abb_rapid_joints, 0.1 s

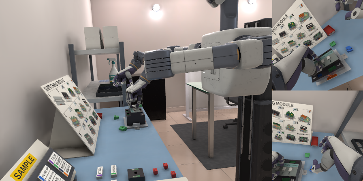R joints 111 84 -114 123 -110 44 -107, 513 -298 167, 13 48 -87, 97 -25 0, 33, tips 15 13 110, 15 80 111, 7 43 74, -9 40 66, -22 39 60. L joints 86 -3 -95 99 48 -93 103, 466 -145 92, 1 -2 -100, -100 0 -1, 7, tips 15 -31 124, 15 -62 125, 7 -44 75, -10 -40 66, -22 -39 59. Torso joints 636. Base. Camera 560 860 351, -11 -98 -18, -99 12 -6
T_ROB_R: MoveAbsJ [111.3,83.7,-114.3,122.6,-110.3,43.6,-107.2], vmax, fine, tool0;
T_ROB_R: g_MoveTo 33.3;
T_ROB_R: Set_thumb [15.1,13.3,109.8];
T_ROB_R: Set_index [15.3,80.1,110.7];
T_ROB_R: Set_middle [6.5,43.2,73.8];
T_ROB_R: Set_ring [-9.5,39.9,65.9];
T_ROB_R: Set_little [-21.6,39.4,59.7];
T_ROB_L: MoveAbsJ [85.9,-2.8,-95.3,98.6,48.4,-92.8,102.5], vmax, fine, tool0;
T_ROB_L: g_MoveTo 6.9;
T_ROB_L: Set_thumb [15.0,-30.8,123.7];
T_ROB_L: Set_index [15.4,-61.7,125.0];
T_ROB_L: Set_middle [6.5,-43.7,74.5];
T_ROB_L: Set_ring [-9.7,-40.4,66.3];
T_ROB_L: Set_little [-21.6,-39.3,59.3];
Set_torso [635.7];
Set_base [0.0,0.0,0.0];

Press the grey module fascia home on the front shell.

T_ROB_R: MoveAbsJ [111.2,83.5,-114.4,122.2,-110.2,43.5,-107.3], vmax, fine, tool0;
T_ROB_R: Set_thumb [15.1,13.4,109.8];
T_ROB_R: Set_index [15.3,80.0,110.7];
T_ROB_R: Set_middle [6.5,43.2,73.9];
T_ROB_R: Set_ring [-9.5,40.0,65.5];
T_ROB_R: Set_little [-21.4,39.4,59.8];
T_ROB_L: MoveAbsJ [83.9,-3.2,-94.2,97.8,47.3,-94.4,100.9], vmax, fine, tool0;
T_ROB_L: g_MoveTo 0.0;
T_ROB_L: Set_thumb [16.5,-45.3,120.3];
T_ROB_L: Set_index [17.4,-48.7,121.0];
T_ROB_L: Set_middle [6.5,-43.7,72.0];
T_ROB_L: Set_ring [-9.7,-40.4,63.8];
T_ROB_L: Set_little [-20.6,-39.3,57.3];
Set_base [-0.1,0.0,0.0];
